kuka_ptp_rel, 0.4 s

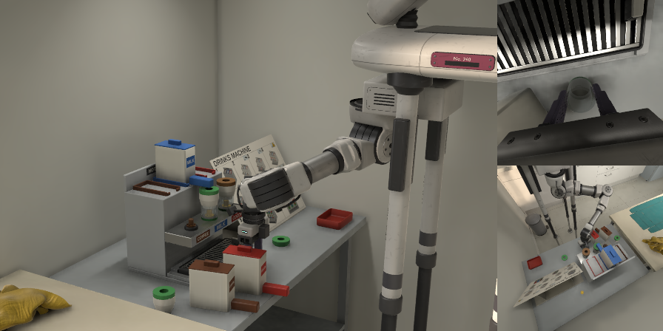R joints -74 83 116 129 112 75 118, 570 52 35, 0 0 -100, 4 -100 0, 47. Torso joints 664. Base. Camera -350 1713 878, 47 -84 -28, -87 -49 0

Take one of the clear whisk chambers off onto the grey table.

PTP_REL {A1 0.14, A2 -0.16, A3 0.31, A4 -0.25, A5 0.25, A6 -0.17, A7 -0.05}
GRIP(67.9)
